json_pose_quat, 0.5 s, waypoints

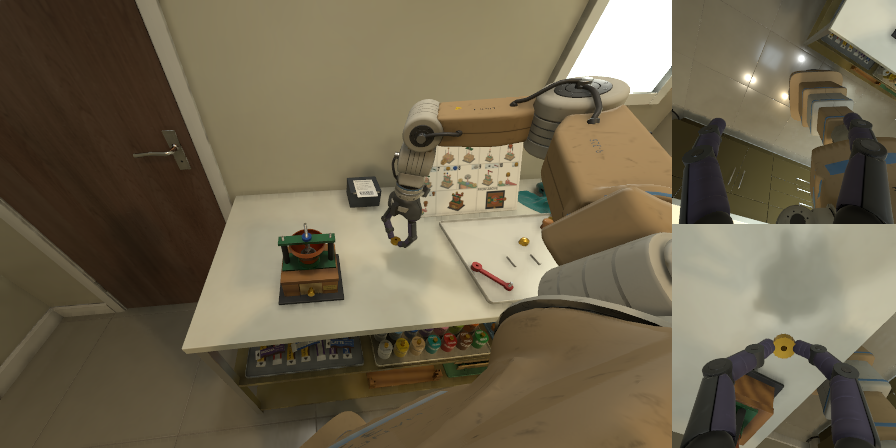R 364 -452 125, 0 1 -100, -100 0 0, 18, tips 0 -17 145, 0 17 146. L 317 297 438, 0 0 -100, 0 -100 0, 126, tips 0 75 146, 0 -74 147. Base. Head -36 42. Camera 87 -51 592, 60 -43 -67, -58 -81 0
{"right": {"position": [0.364, -0.452, 0.125], "rotation": [0.003, -0.708, 0.706, 0.003], "gripper": 0.018, "thumb": [0.000, -0.017, 0.145], "index": [0.000, 0.017, 0.146]}, "left": {"position": [0.317, 0.297, 0.438], "rotation": [0.001, -1.000, 0.000, 0.001], "gripper": 0.126, "thumb": [0.000, 0.075, 0.146], "index": [0.000, -0.074, 0.147]}, "base": [0.000, 0.000, 0.000], "head": [-0.623, 0.729]}

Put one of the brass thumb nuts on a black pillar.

{"right": {"position": [0.451, -0.397, 0.157], "rotation": [0.002, -0.893, 0.449, 0.001], "gripper": 0.003, "thumb": [0.000, 0.003, 0.136], "index": [0.000, -0.013, 0.132]}, "left": {"position": [0.318, 0.297, 0.438]}}
